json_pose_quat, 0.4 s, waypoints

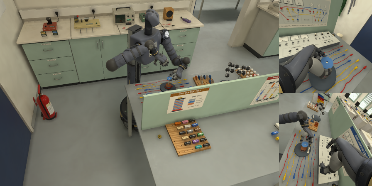R 358 -210 349, -6 9 -99, 84 54 0, 40, tips 15 9 116, 15 85 117, 7 43 74, -10 40 66, -22 39 60. L 384 -56 132, -53 -48 -70, -67 74 0, 29, tips 15 -16 124, 15 -76 125, 6 -44 64, -10 -42 57, -22 -42 52. Base. Camera 1008 -1283 1238, -45 56 -70, 76 65 3
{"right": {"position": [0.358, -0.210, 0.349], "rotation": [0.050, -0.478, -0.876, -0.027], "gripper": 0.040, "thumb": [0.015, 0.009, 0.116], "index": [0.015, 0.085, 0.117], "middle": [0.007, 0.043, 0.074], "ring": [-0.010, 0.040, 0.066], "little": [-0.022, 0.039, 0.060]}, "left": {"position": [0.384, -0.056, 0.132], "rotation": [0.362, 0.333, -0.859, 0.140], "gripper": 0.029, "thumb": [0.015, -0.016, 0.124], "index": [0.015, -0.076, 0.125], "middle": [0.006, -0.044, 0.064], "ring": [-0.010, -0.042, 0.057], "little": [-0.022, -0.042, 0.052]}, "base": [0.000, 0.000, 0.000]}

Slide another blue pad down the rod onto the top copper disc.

{"right": {"index": [0.015, 0.086, 0.117], "middle": [0.007, 0.043, 0.075], "little": [-0.021, 0.039, 0.059]}, "left": {"position": [0.384, -0.056, 0.126], "rotation": [0.362, 0.334, -0.859, 0.140], "gripper": 0.014, "thumb": [0.015, -0.023, 0.123], "index": [0.015, -0.068, 0.125], "middle": [0.006, -0.044, 0.065], "little": [-0.021, -0.041, 0.052]}}
